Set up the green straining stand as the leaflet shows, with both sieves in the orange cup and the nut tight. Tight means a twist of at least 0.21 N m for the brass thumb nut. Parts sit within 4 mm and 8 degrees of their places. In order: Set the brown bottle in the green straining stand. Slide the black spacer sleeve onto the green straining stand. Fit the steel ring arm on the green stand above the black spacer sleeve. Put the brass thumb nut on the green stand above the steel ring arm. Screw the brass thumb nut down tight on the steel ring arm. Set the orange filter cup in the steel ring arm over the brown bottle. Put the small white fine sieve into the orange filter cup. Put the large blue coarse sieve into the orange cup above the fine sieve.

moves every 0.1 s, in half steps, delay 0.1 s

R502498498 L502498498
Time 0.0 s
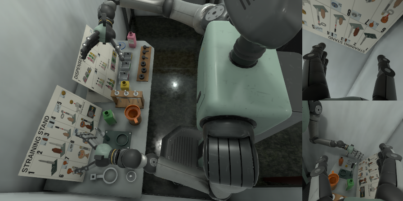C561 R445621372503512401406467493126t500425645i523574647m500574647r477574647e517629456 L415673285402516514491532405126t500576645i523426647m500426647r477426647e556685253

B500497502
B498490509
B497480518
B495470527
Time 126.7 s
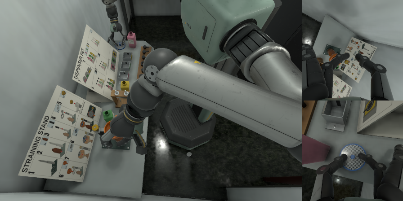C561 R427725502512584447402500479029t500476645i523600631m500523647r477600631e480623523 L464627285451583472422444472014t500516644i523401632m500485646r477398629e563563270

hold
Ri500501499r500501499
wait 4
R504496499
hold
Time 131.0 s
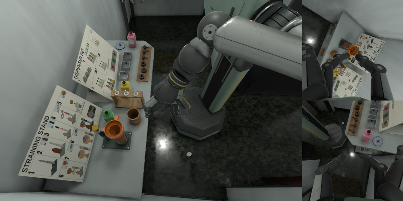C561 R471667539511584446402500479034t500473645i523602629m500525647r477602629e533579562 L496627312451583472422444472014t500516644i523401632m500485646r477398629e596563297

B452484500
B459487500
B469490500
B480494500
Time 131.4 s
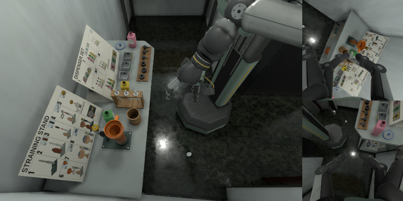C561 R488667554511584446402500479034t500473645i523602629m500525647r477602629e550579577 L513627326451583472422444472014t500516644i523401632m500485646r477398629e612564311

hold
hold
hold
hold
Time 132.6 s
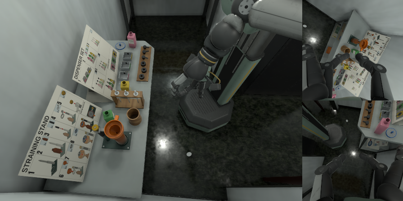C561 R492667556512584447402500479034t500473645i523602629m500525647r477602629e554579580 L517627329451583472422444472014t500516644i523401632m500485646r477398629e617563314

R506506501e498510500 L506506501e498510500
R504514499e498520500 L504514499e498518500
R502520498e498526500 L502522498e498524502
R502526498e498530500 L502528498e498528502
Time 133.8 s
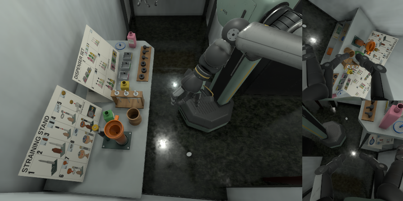C561 R492687557511584446402500479034t500473645i523602629m500525647r477602629e554599580 L517648329451583472422444472014t500516644i523401632m500485646r477398629e617583314

R504536499e498540500 L504536499e498538502
R504536499e498542500 L504538501e498540502
R502538498e498544500 L502540500e498542502
R502542498e498546500 L502542498e498544500
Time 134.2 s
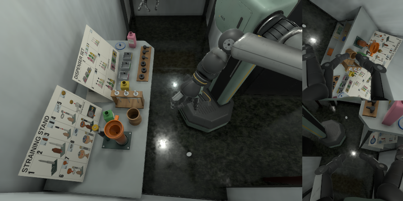C561 R492695557511584447402500479034t500473645i523602629m500525647r477602629e554607580 L517655329451583472422444472014t500516644i523401632m500485646r477398629e617591314

R502542500e498544500 L502542498e498542500
R504540501e498544500 L504542499e498542500
R504540499e498544500 L504542499e498542500
R504538499e498542500 L504540499e498542500
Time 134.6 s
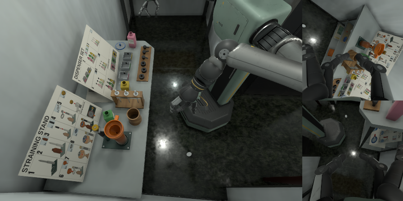C561 R492706557511584447402500479034t500473645i523602629m500525647r477602629e554617580 L517666329451583472422444472014t500516644i523401632m500485646r477398629e617601314

R504538499e498542500 L502540498e498542500
R502536498e498540500 L502536498e498540502
R502540498e498544500 L502540500e498542500
R502540498e498544500 L504540501e498542500
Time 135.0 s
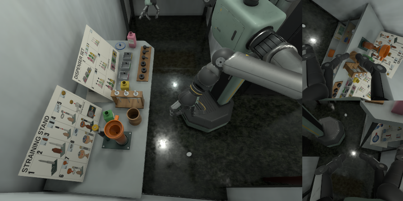C561 R492715557511584447402500479034t500473645i523602629m500525647r477602629e554626580 L517675329451583472422444472014t500516644i523401632m500485646r477398629e617610314

R502538498e498542500 L502538498e498540500
R504536501e498542500 L502538498e498540500
R504536501e498542500 L502538498e498540500
R502536498e498540500 L504536499e498538502
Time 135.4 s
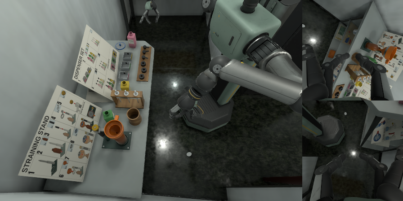C561 R492724557512584447402500479034t500473645i523602629m500525647r477602629e554635580 L517684329451583472422444472014t500516644i523401632m500485646r477398629e616619314

R502540498e498542500 L504540499e498540500
R504540499e498542500 L502542500e498540500
R502536498e498540500 L502540500e498540502
R502538498e498542500 L502540498e498542502
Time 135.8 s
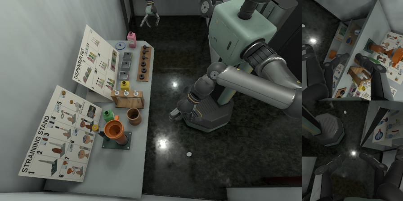C561 R492732557512584447402500479034t500473645i523602629m500525647r477602629e554644580 L517692329451583472422444472014t500516644i523401632m500485646r477398629e617628314

R504540499e498544500 L504540499e498544500
R504540499e498544500 L504540499e498542500
R502536500e498540500 L502536500e498538502
R502538500e498542500 L502540500e498540502
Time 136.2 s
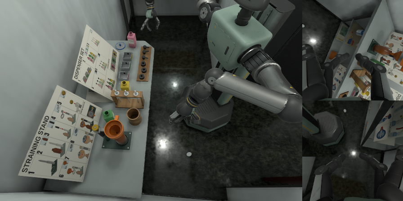C561 R492741557512584447402500479034t500473645i523602629m500525647r477602629e554653580 L517701329451583472422444472014t500516644i523401632m500485646r477398629e617637314

R502540498e498544500 L502542498e498542500
R502538498e498544500 L502540498e498542500
R502538498e498542500 L502540498e498542500
R504540501e498542500 L504540499e498542500
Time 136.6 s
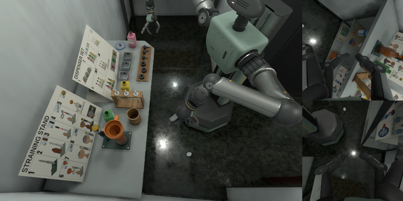C561 R492750557511584447402500479034t500473645i523602629m500525647r477602629e554662580 L517710329451583472422444472014t500516644i523401632m500485646r477398629e617646314

R504538501e498540500 L502538498e498538500
R502534498e498540500 L502536500e498536502
R502534498e498540500 L502536500e498538502
R502534498e500538500 L502534498e500540502
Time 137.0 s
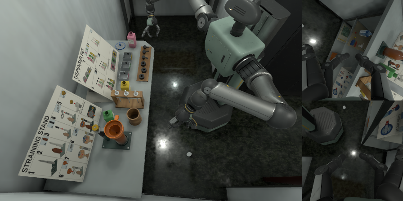C561 R492759557512584446402500479034t500473645i523602629m500525647r477602629e554670580 L517719329451583472422444472014t500516644i523401632m500485646r477398629e617654314

R502528498e500536498 L502530498e500538502
R502522498e500530500 L504524501e500530502
R502516500e498522500 L504516501e498520500
R502508500e498512500 L502510500e498510500
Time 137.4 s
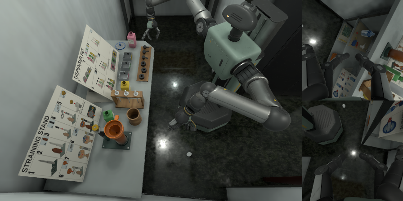C561 R492766556511584447402500479034t500473645i523602629m500525647r477602629e554678580 L517726329451583472422444472014t500516644i523401632m500485646r477398629e617662314

hold
L502502498
hold
hold
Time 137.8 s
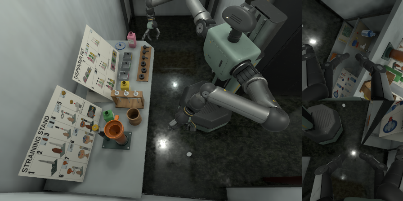C561 R492767557511584447402500479034t500473645i523602629m500525647r477602629e554679580 L517727329451583472422444472014t500516644i523401632m500485646r477398629e617663315

hold
R502502498 L502502498
R502508498e498512500 L502510498e498510500
R502518498e500522500 L502520500e498522500
R502528500e500532500 L502528500e498532500
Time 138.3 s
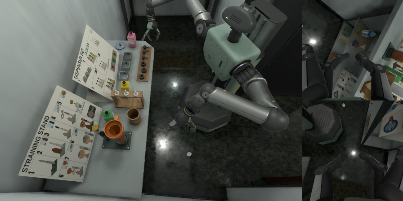C561 R492768557511584447402500479034t500473645i523602629m500525647r477602629e554680580 L517728329451583472422444472014t500516644i523401632m500485646r477398629e617664314

R502534500e498538500 L502536500e498538500
R502542498e498544500 L502544498e498542500
R502552498e498548502 L502552498e498546498
R502548498e498546500 L502548498e498544498
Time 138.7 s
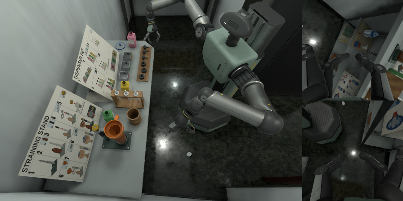C561 R492777556511584447402500479034t500473645i523602629m500525647r477602629e554688580 L517737329451583472422444472014t500516644i523401632m500485646r477398629e617672314

R502538500e498542500 L502540500e498540500
R504534501e500540500 L504534501e500538502
R504540501e500544500 L502540498e498542500
R502540498e498542500 L502540498e498542500
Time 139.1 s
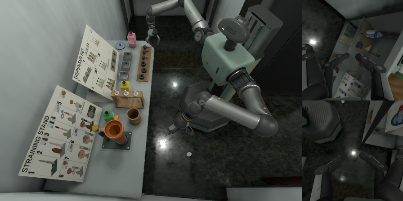C561 R492787557511584447402500479034t500473645i523602629m500525647r477602629e554697580 L517747329451583472422444472014t500516644i523401632m500485646r477398629e617681314

R500536498e498540500 L502538498e498540500
R502532500e498538500 L502534500e500536500
R502534500e500538500 L502536500e498538502
R502540498e500542500 L502540500e498542502
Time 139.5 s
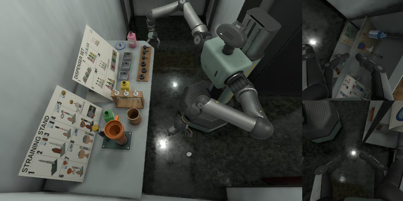C561 R492795557511584447402500479034t500473645i523602629m500525647r477602629e554706580 L517755329451583472422444472014t500516644i523401632m500485646r477398629e617690314

R502542498e500546500 L502542498e498544500
R502540500e498544500 L502542498e498542500
R502540500e498542500 L502542498e498542500
R502540498e498544500 L502542500e498542500
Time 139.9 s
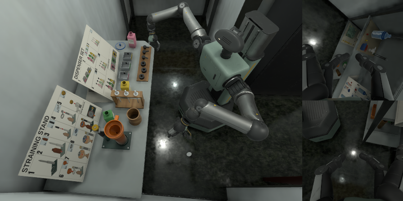C561 R492805557511584447402500479034t500473645i523602629m500525647r477602629e554715580 L517765329451583472422444472014t500516644i523401632m500485646r477398629e616699314

R502538498e500542500 L502538500e498540500
R502536500e500538500 L502536498e500538500
R502538500e498540500 L502538498e500540500
R502536498e498540500 L502538498e498540500
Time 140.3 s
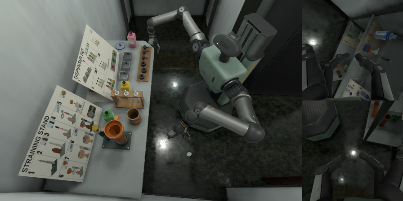C561 R492814557511584447402500479034t500473645i523602629m500525647r477602629e554724580 L517773329451583472422444472014t500516644i523401632m500485646r477398629e616708314

R502534498e500538500 L502534500e498538500
R502536500e500540500 L502536500e498538502
R502532500e500540500 L502534500e500538502
R502526498e500536498 L502528498e500536502
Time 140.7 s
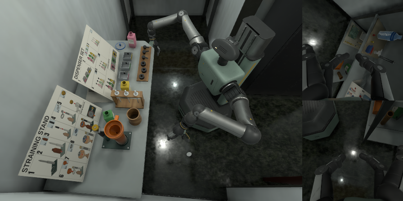C561 R492822557511584447402500479034t500473645i523602629m500525647r477602629e554732580 L518782329451583472422444472014t500516644i523401632m500485646r477398629e617716314

R500516498e500522498 L502518498e500524502
Re500510500
hold
hold
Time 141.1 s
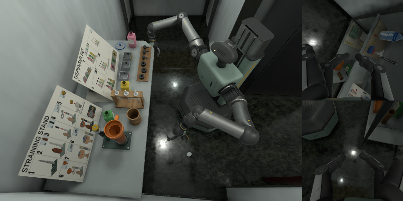C561 R492825556511584447402500479034t500473645i523602629m500525647r477602629e554737580 L518785329451583472422444472014t500516644i523401632m500485646r477398629e617721314

R502500500 L500502500
hold
L502502500t500503500m500498500
L508520499t500506500m500494500
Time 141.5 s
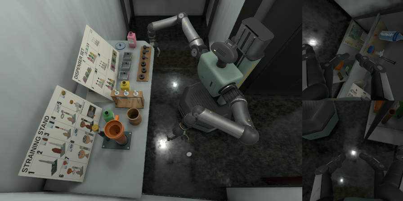C561 R492825557511584447402500479034t500473645i523602629m500525647r477602629e554737580 L517785329451583472422444472014t500516644i523401632m500485646r477398629e617721315

L516544500500500498500t500509500m500491500
L524568499501498496500t500511500m500489500
L530582500501496494500t500512500m500488500
L536590501501496492500t500513500m500488500e497528490
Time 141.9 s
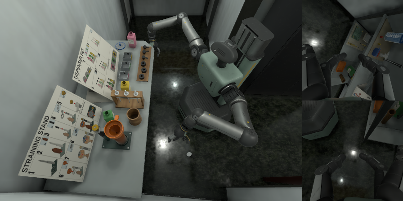C561 R492825557511584447402500479034t500473645i523602629m500525647r477602629e554737580 L521796329453584472421446471032t500525645i523401632m500475646r477398629e617725313

L538594501501496492500t500513500m500488500e497528490
L540598500501496490500t500513500m500488500e491532491
L540600500502496488500t500513500m500488500
L540600502500494488500
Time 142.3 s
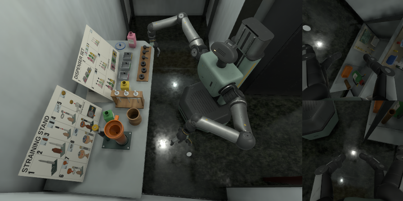C561 R492825557511584447402500479034t500473645i523602629m500525647r477602629e554737580 L528814329459587471419451468056t500537645i523401632m500463646r477398629e616732310

L542600502500494488500
L542598502500494488500
L540600500500494486500
L540600502500494484500e468550497
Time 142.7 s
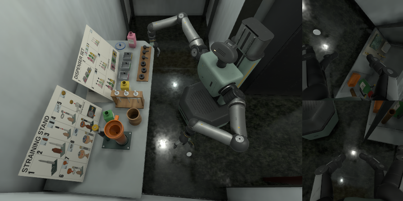C561 R492825557511584447402500479034t500473645i523602629m500525647r477602629e554737580 L539839329470590469416460464073t500546645i523401632m500455646r477398629e611740309

L540600502500492484500
L540600502500492484500e461562502
L538600501498492484500e461562506
L540600502499490482500
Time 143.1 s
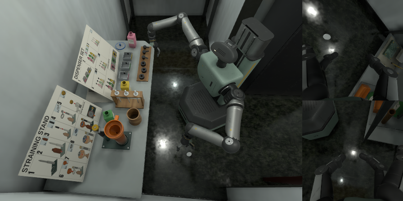C561 R492825557511584447402500479034t500473645i523602629m500525647r477602629e554737580 L548862330484593467414471459074t500547645i523401632m500455646r477398629e603751309

L536596503499490482500e460564512
L538598503499492482500e465572517
L538600503499492482500e462570523
L536600503499490482500
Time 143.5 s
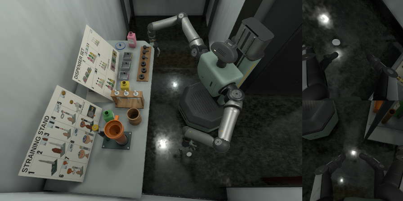C561 R492825557511584447402500479034t500473645i523602629m500525647r477602629e554737580 L556884330500594465413483454074t500547645i523401632m500455646r477398629e595766313

L536598503496490483500
L534598505496492483500
L531596507498492484500e480582538
L527588506498492488500
